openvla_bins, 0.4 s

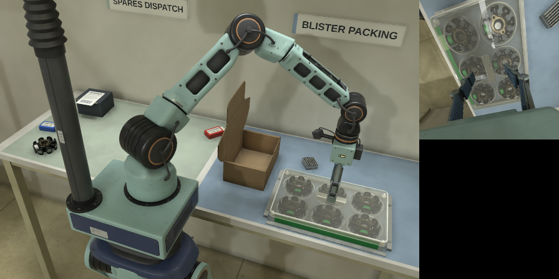R 380 148 1213, -1 83 56, 36 -52 78, 82. Base. Camera 897, 1 -83 -56

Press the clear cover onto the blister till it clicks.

128 90 101 128 128 128 166 128 128 128
